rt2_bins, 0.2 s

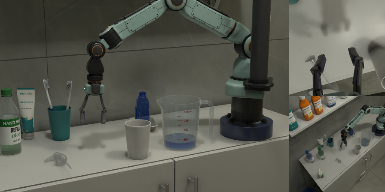R 409 297 98, 5 7 -100, -85 -52 -8, 48. Camera -149 1534 477, 30 -93 -23, -95 -31 -1

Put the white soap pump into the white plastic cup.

0 140 156 127 156 130 132 130
